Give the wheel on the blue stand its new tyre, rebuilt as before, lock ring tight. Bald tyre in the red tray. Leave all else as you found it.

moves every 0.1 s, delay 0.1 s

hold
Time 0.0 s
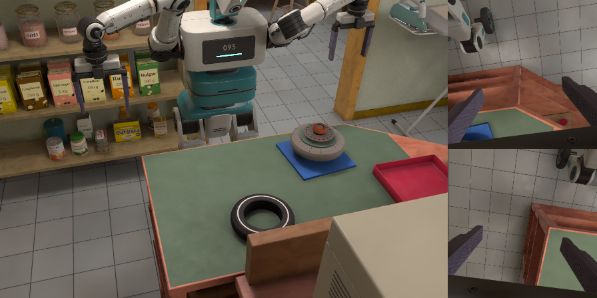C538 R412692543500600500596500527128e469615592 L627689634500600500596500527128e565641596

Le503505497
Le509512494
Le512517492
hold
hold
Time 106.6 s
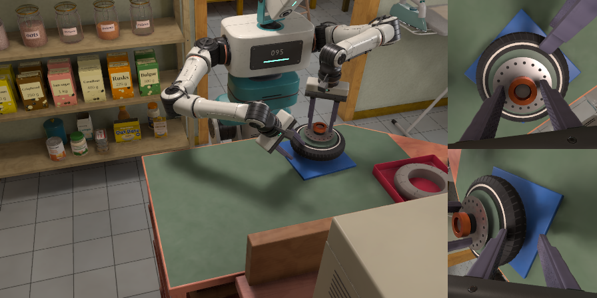C538 R568723532554576537438565456051e469685546 L588710546500600500400500507058e643644597

L500500499500446500500
L500500500500446500473
L500500500500446500500
L500500500500450500500
L500500500500469500500
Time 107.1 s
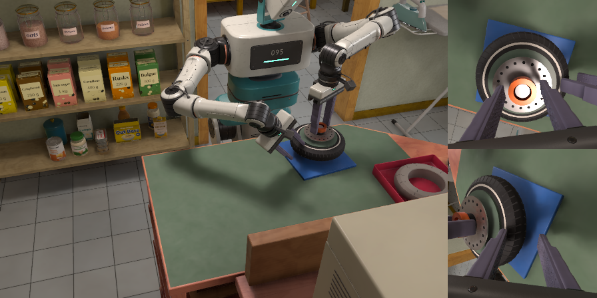C538 R568723532554576537438565456051e469685546 L588710545500600500441500419044e641638599

L500500500500493500500
L500500500500521500500
L500500500500544500500
L500500500500554500500e504510496
L500500500500555500500
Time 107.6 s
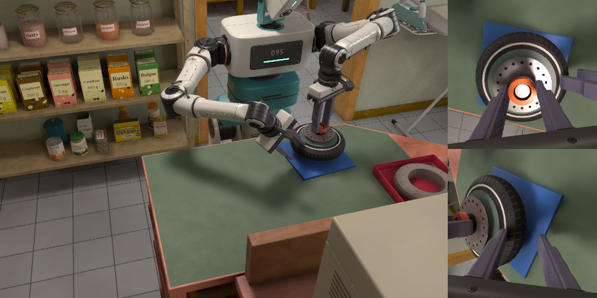C538 R568723532554576537438565456051e469685546 L588710545500600500411500454043e642641598

L500500500500555500500
L501500500500554500500
L501500500500554500500
L501500500500555500500e503508497
L501500500500555500500
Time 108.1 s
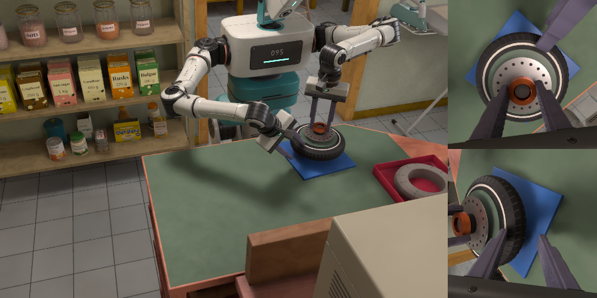C538 R568723532554576537438565456051e469685546 L588710545500600500410500544043e644646596

L501500500500555500500
L501500500500555500500
L501500500500555500500
L501500500500554500500
L501500500500554500500e502506499
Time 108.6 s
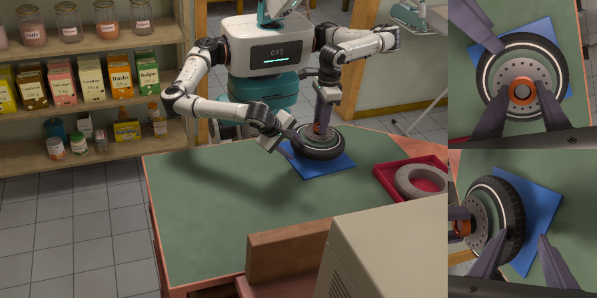C538 R568723532554576537438565456051e469685546 L588710546500600500503500600043e645653594

L501500500500555500500
L501500500500555500500
L501500500500555500500
L501500499500555501500
L501500499500555501500
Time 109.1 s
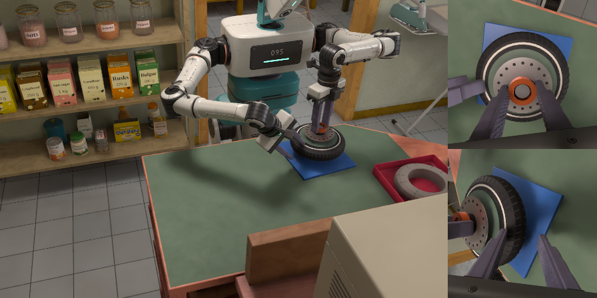C538 R568723532554576537438565456051e469685546 L588710546500600500588500547043e645657592

L501500499500551500500e500503499
L500500499500531500500
L500500499500511501500
hold
hold
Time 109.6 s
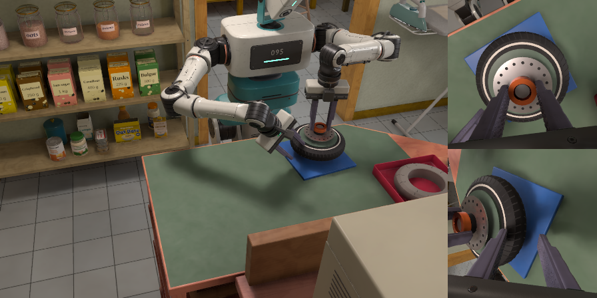C538 R568723532554576537438565456051e469685546 L588710546500600500600500499043e645658592

L500500499500498500515
L500500499500497500500
L500500499500495501500
L501500499500491501500
L500500500500474500500
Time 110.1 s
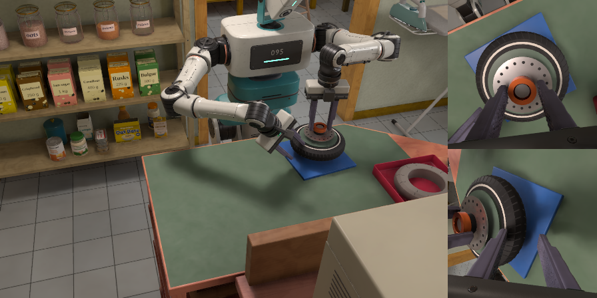C538 R568723532554576537438565456051e469685546 L589710545500600500600500504058e645658592

L499501500500455500500
L499500500500447500500
L500500500500446500500
L500500500500446500500
L500500500500446500500e500489504
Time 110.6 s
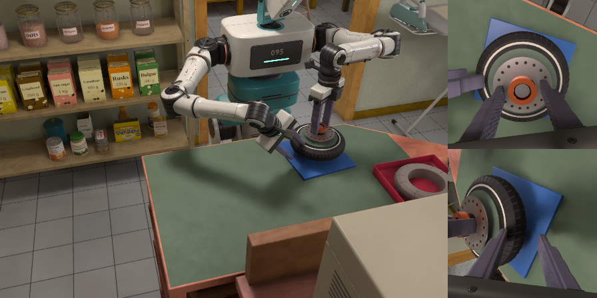C538 R568723532554576537438565456051e469685546 L588710546500600500553500585058e645655593

L500500500500446500500
L500500500500446500500
L500500499500446500500
L500500500500446500500
L500500500500446500500
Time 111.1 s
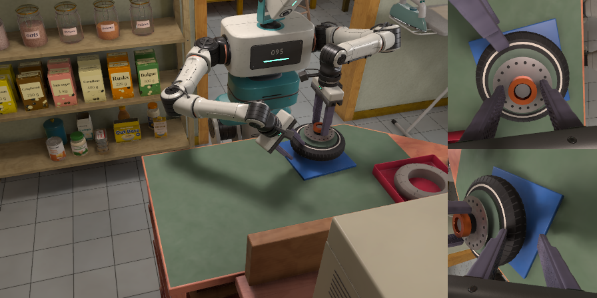C538 R568723532554576537438565456051e469685546 L588710545500600500454500589058e645650595

L501501500500446500500e498488505
L500500500500446500500
L500500500500446500500
L500500499500446500500
L500500500500447499500
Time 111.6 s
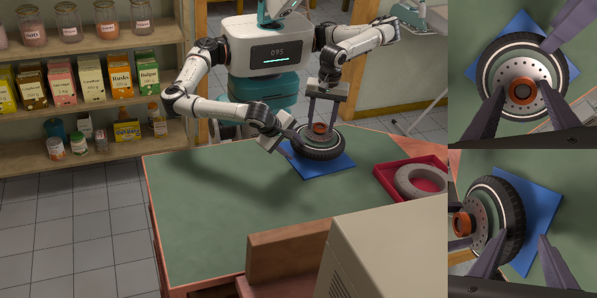C538 R568723532554576537438565456051e469685546 L588711546500600500400500506058e643644597

L500500500500447499500
L500500500500446500472
L500500500500446500500e494486506
L500500500500450500500
L500500499500469500500
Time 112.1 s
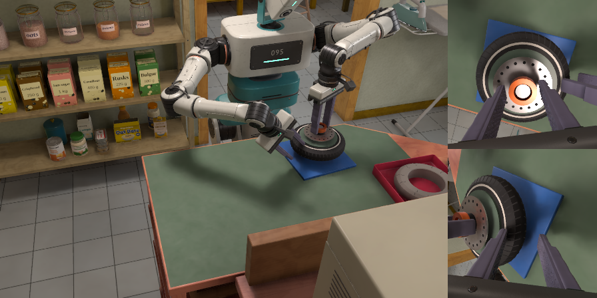C538 R568723532554576537438565456051e469685546 L588711546500600500441500419044e640638599

L501500500500493500500
L501500500500521500500
L501500500500544500500
L501500500500554500500
L500500500500555500500
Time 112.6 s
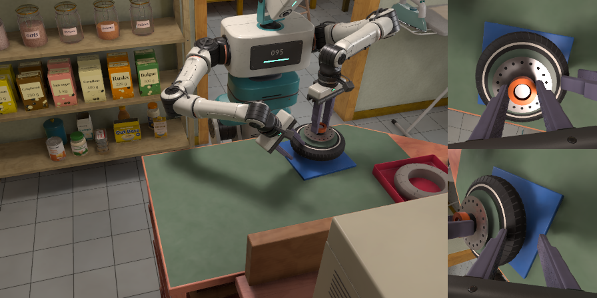C538 R568723532554576537438565456051e469685546 L588711545500600500411500454044e642641598

L500500500500554500500
L501500500500555500500e504509497
L501500500500555500500
L501500500500555500500
L501500500500555500500
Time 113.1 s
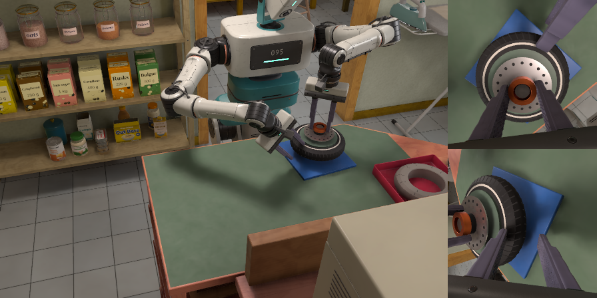C538 R568723532554576537438565456051e469685546 L588711545500600500410500544044e644646596

L501500500500554500500
L501500500500554500500e501507497
L501500500500555500500
L501500500500555500500
L501500500500555500500
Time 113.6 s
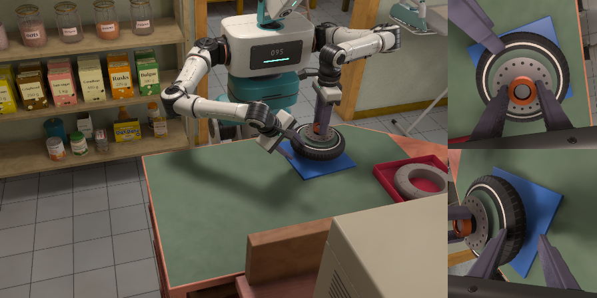C538 R568723532554576537438565456051e469685546 L588711546500600499504501600044e645652594

L501500500501555500500
L500500500501555500500
L500500500500554500500e500505498
L501500500500554500500
L501500500500555500500
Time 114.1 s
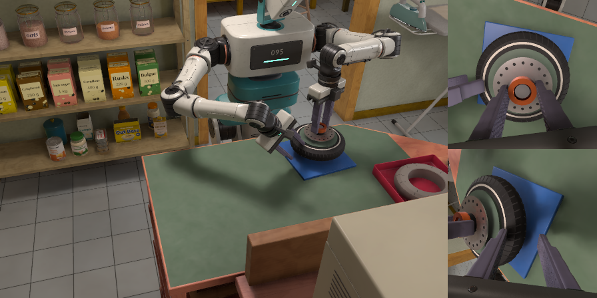C538 R568723532554576537438565456051e469685546 L588711546500600500588500548044e646657593

L500500500500555500500
L500500500500555500500
L500500500500551500500
L500500500500532500500
hold
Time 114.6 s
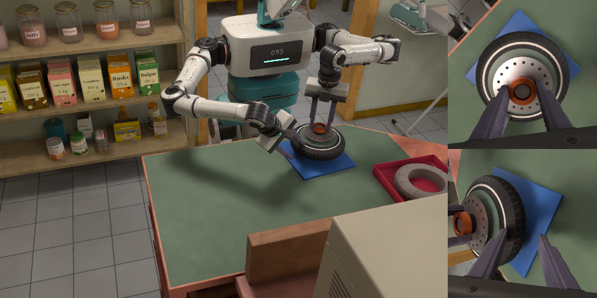C538 R568723532554576537438565456051e469685546 L588711546500600500592500461044e646661591

hold
hold
L500500500500499500514
L500500500500498500500
L500500500500496500500
L500500500500492500500
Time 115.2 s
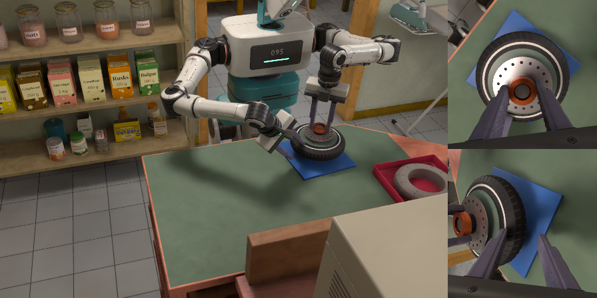C538 R568723532554576537438565456051e469685546 L588711546500600500593500462058e646661591

L500500500500474500500e500493502
L500500499500455500500
L501500499500448500500
L500500500500446500500
L500500500500446500500
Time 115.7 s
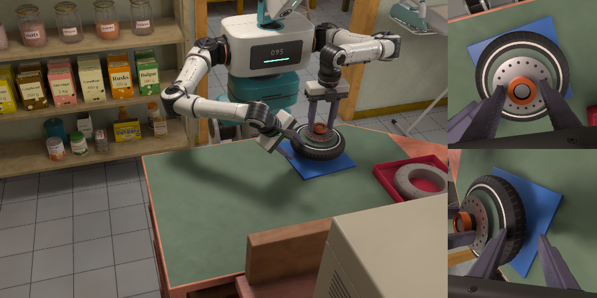C538 R568723532554576537438565456051e469685546 L589711545500600500596500529058e646658592

L500500500500446500500
L500500500500446500500e499491503
L500500500500446500500
L500500500500446501500
L500500500500446501500
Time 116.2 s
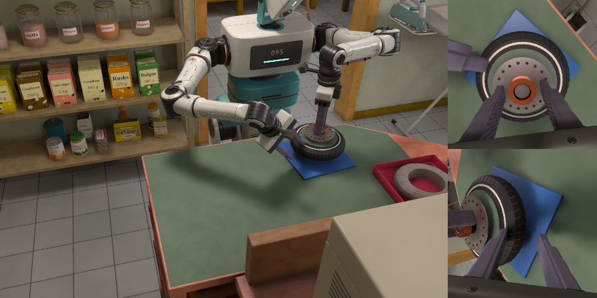C538 R568723532554576537438565456051e469685546 L588711546500600500515500599058e645653594

L500500500500446500500e498489503
L500500499500446500500
L500500499500446500500
L501500500500446500500
L500500500500446500500
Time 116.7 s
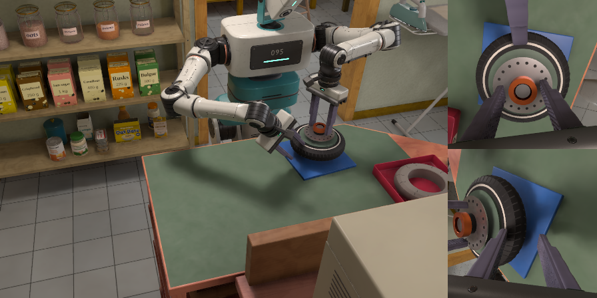C538 R568723532554576537438565456051e469685546 L588711545500600500423500563058e644648595

L500500500500446500500e497488504
L500500500500446500500
L500500500500446500500
L500500500500446500500
L500500500500446500473
